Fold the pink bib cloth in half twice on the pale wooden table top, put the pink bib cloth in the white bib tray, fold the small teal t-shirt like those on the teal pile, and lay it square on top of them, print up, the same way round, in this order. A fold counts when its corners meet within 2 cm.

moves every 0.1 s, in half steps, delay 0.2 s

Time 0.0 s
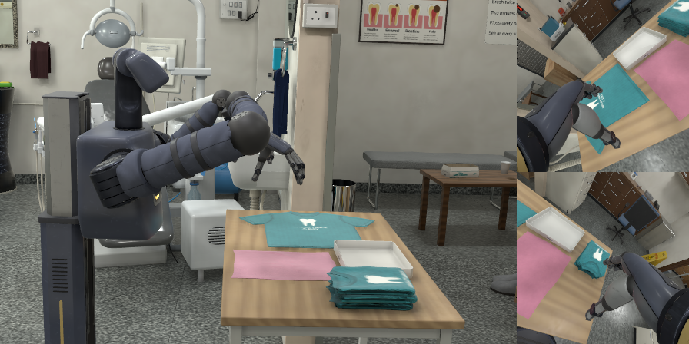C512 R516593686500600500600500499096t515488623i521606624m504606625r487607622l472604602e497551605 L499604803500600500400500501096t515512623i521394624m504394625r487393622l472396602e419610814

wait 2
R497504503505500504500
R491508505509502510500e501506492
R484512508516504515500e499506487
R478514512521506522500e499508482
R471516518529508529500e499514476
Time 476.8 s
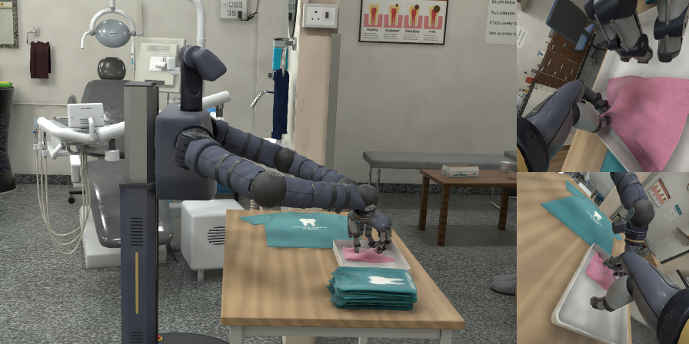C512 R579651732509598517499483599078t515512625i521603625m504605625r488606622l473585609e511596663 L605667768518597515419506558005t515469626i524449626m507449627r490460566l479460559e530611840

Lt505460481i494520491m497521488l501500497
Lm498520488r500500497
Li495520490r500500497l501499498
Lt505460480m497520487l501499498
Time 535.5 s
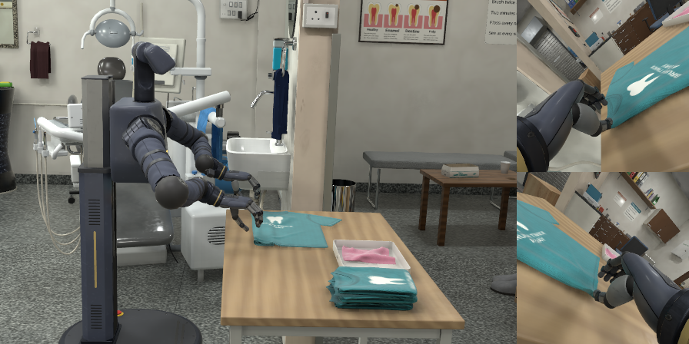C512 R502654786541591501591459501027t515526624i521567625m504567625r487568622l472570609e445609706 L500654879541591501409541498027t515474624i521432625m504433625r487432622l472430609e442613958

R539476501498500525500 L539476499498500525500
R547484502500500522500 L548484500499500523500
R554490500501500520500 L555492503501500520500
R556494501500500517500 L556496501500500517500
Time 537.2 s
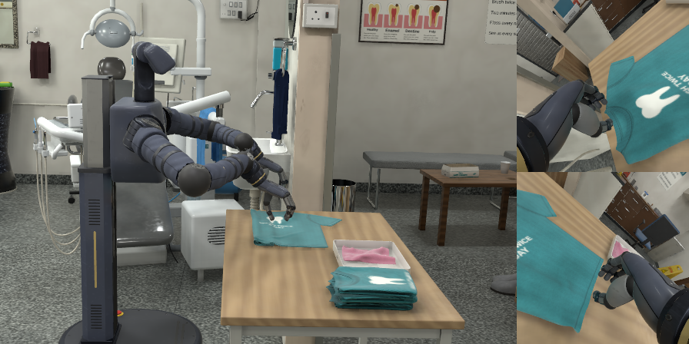C512 R524648786510599500599490502038t515521624i521574625m504573625r487574622l472576610e459603713 L523648879510599500401510498038t515480624i521427625m504426625r487426622l473424609e457604952

R544508503500500504500 L539510499500500504500
R547512502500500504500 L543512500498500504500
R544516503500500504500 L541514500498500504500
R540518501498500504500 L537518500500500504500
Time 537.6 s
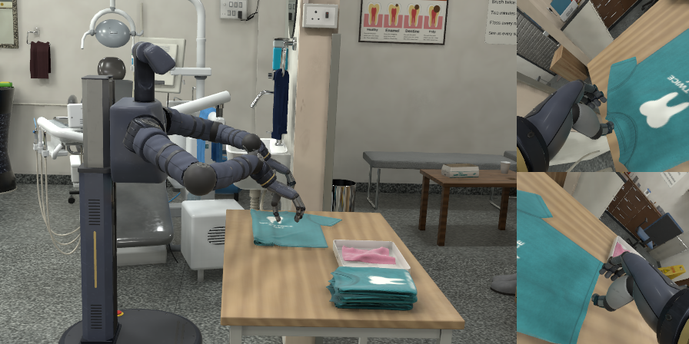C512 R533650787507600500600493502044t515517624i521576625m504576625r487577622l472579609e464603716 L531650879507600500400507498043t515482624i521424625m504424625r487423622l473421609e461604948

R534520501498500504500 L535522499500500504500
R532524502501500503500 L530524499500500504500
R528528501501500503500 L528526501e513504484
R524530499 L524530499e510506487
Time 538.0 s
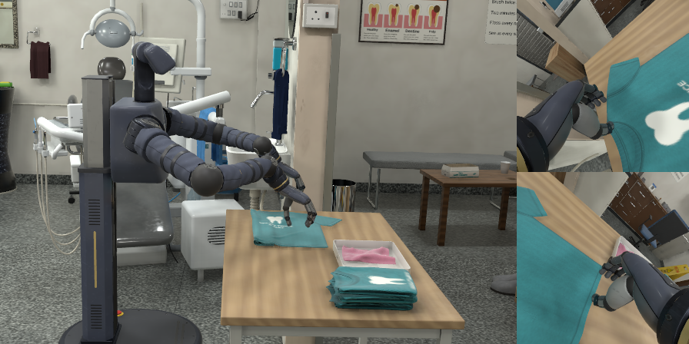C512 R541654787503600500600497502044t515517624i521576625m504576625r487577622l472579609e468605721 L539654879503600500400503498043t515482624i521424625m504424625r487423622l473421609e465606944

R518536499 L519536501
R513542501 L513542501
R506540500 L506540500
R502534501 L502534501
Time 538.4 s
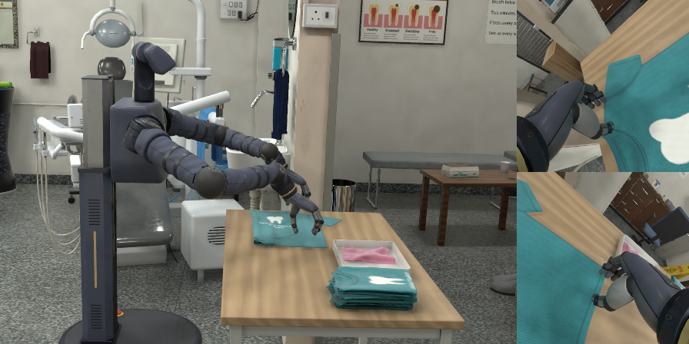C512 R546662787502600500600498502044t515517624i521576625m504576625r487577622l472579609e470608724 L544662879502600500400502498043t515482624i521424625m504424625r487423622l473421609e466608941

R500526500 L498524499
R500516500 L498516499
R498508499 L500508500
hold
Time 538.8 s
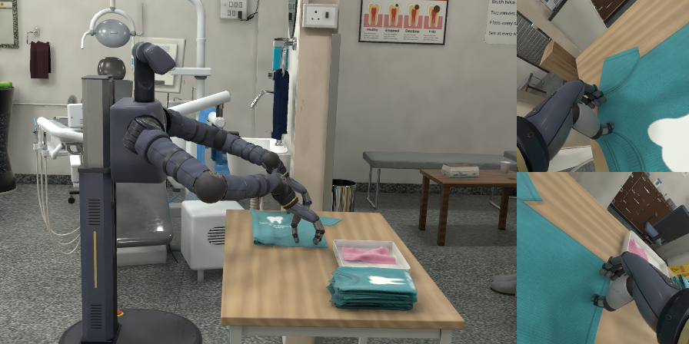C512 R547669787502600500600498502044t515517624i521576625m504576625r487577622l472579609e469611725 L544669879503600500400503498043t515482624i521424625m504424625r487423622l473421609e466611940

hold
hold
R498504499t501508500i500492500m500492500r500491500l500493500 L498506499t500492500i500508500m500508500r500509500l500507500
R496504498t501506500i500497500m500499500r500494500l500494500 L496506500t501494500i500503500m500501500r500505500l500505500
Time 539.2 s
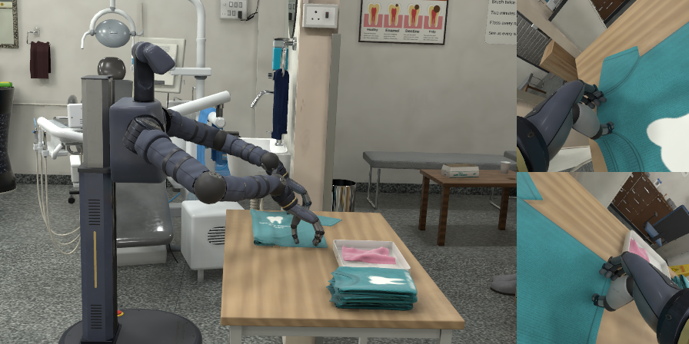C512 R547669787502600500600498502043t514518624i521576625m504576625r487577622l472579609e469611725 L544669879503600500400503498043t515482624i521424625m504424625r487423622l473421609e466611940

R494504498t502520496i500490498m500495499r500495500l500495500 L494506500t502480496i499509498m500504499r500505500l500505500
R494506498t503532490i499484496m500492498r500497500l500496500 L493506501t504468490i499516496m501508498r500503500l500504500
R494504500t503533487i499482495m500490497e500492496 L493506501t504467487i499518495m501510497
R494500500t502523490i499486496m500490497r500495500l500495500e500492496 L494502500499500502500t502478491i500514497m500509498r500504500l500505500
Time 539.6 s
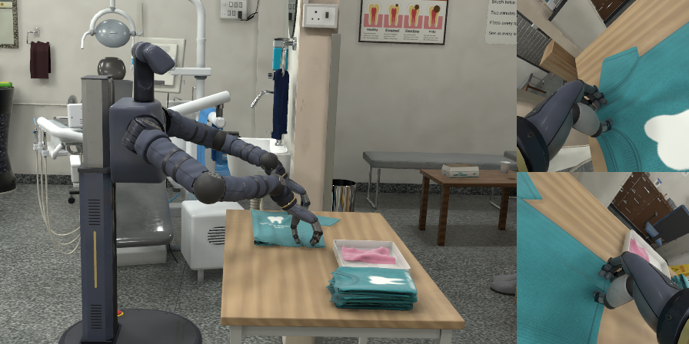C512 R545669787502600500600498502017t516536621i521566624m504570624r487570622l472572610e469611724 L543669879503600500400503498017t516464621i521434624m504430624r487430622l473428609e465612940

R494500500t501512495i500490497m500492498r500494500l500494500 L494500500t501487495i500511497m500507499r500506500l500506500
R494500500t501509497i500490498m500495500l500494500 L494500500t501490496
Rt501505499i500491498r500495500l500495500 L496502500t500493498i500511497r500505500l500505500
Rt500501501i500493499m500498501r500496500l500496500 Lt500498500i500509498m500503500r500504500l500504500
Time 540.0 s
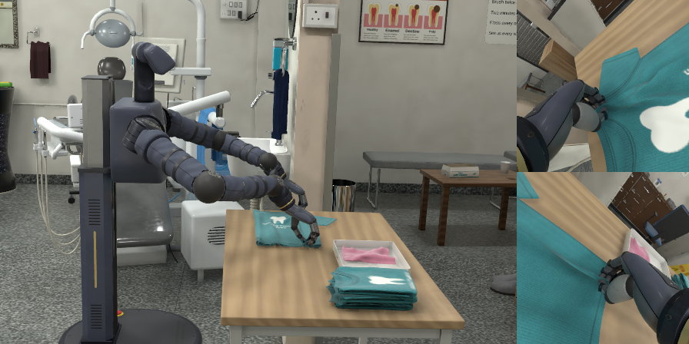C512 R544669787503600500600497502000t517549617i521561623m504561622r487563622l472566610e468610723 L542669879502600500400502498000t518452617i521438624m504438623r487436622l473434609e465612941

Rt499497502i500495499m500499501r500496500l500496500 Lt499503502i500506499m500502500r500504500
R500502500t499494503i500497500m500500501r500497500 Lt498506503i500504500m500501501l500503500
Rt499493503r500497500l500497500 Lt498507504i500503500r500502500
Rt499493503i500499500 Lt499507503i500501500m500500501
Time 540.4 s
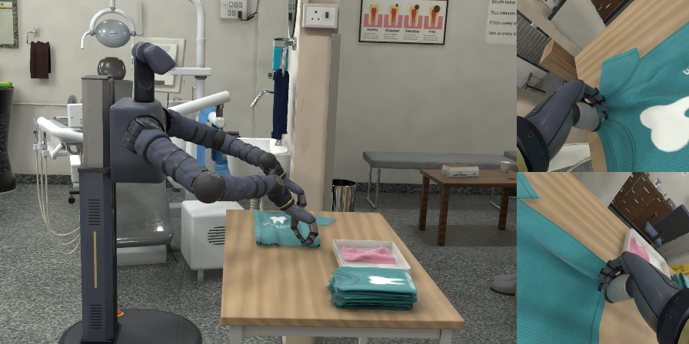C512 R544669787503600500600497502000t516545620i521559624m504560624r487559622l472561610e468610723 L542669879502600500400502498001t517455620i521439624m504439624r487441622l472438609e464612941

Rt499494503i500501501m500501501 Lt499505502r500502500l500502500
Rt500495502 Lt499504501r500502500
Rt500495502r500499500l501499500 Lt499504501
Rt500496501r500498500l501498500 Li500499500
Li500499501
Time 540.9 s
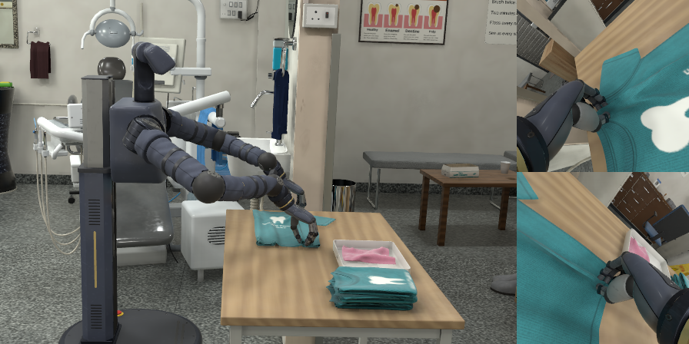C512 R544669787503600500600497502005t516539623i521559625m504560625r487557622l472559610e468610723 L541669879502600500400502498007t516462623i521440624m504439625r487443622l472441609e464612941

Lt500503501
hold
Lt500503501
Rt500497501
hold
hold
Rm500500501
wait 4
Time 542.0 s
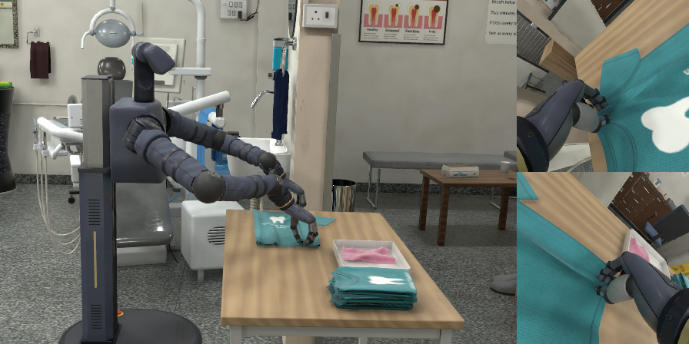C512 R544669787503600500600497502008t516537623i521559625m504560625r487555622l473557610e468610723 L541669879502600500400502498010t515464623i521440625m504439625r487443622l472441609e465612941

hold
R498504499 L497504501
R496504500t500506498i500497499m500498499 L496504500t500495499i500502499m500502500
R494504500t501517494i500491497m500495498 L494506500t502483494i499509497m500505498
R494504500t503528487i499484494m501491496 L493506501t503472487i499516494m500508497l500501500
Rt504527486i499485494m501492497 Lt504473486i499516494m500508497r500501500
R498502499i499484493m501493497r500499500l500499500
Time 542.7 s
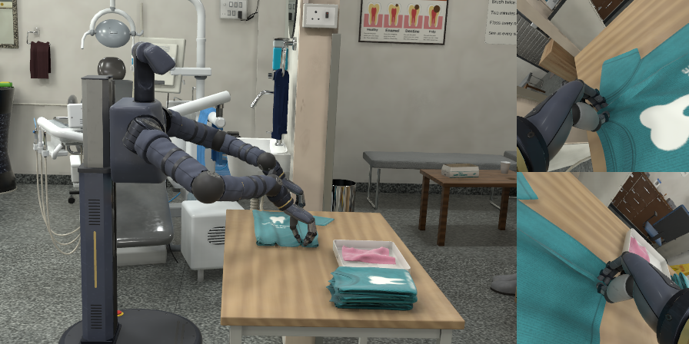C512 R543669787503600500600497502000t516544621i521557624m504556624r487555622l473557610e468610723 L540669879502600500400502499000t515458622i521442624m504442624r487443622l472441609e464612941

Rt504525486i500483493r500498500l500498500 Lt504475486m500507497r500502500l500501500
Rt504525486i500482493m500493497 L500504500t504474486i499517493m501508497r500502500l500502500
hold
Rt503525486m500493497r500499500 Lt504473486
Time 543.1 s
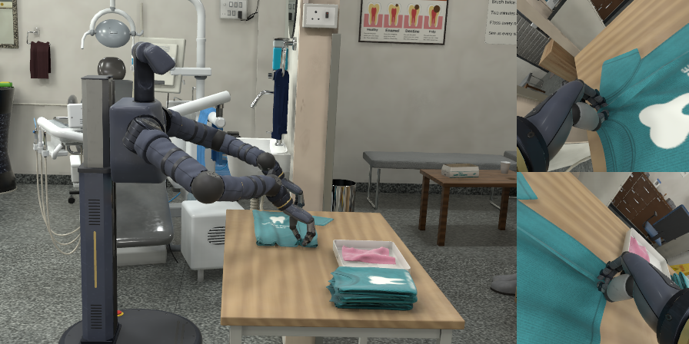C512 R543669787503600500600497502000t516545621i522557625m505555624r487553622l473555610e468610723 L540669879502600500400502499000t515457621i520442624m504443624r487445622l472443609e464612942

Rr500499500l500499500 Li500518493m500508497r500501500l500501500
Rt503526486m500493497
Ri496482492r500499500 Lr500501500
Rl500499500 Lt505473485m501509496r500501500l500501500
Ri497481492r500499500 Li502519492
hold
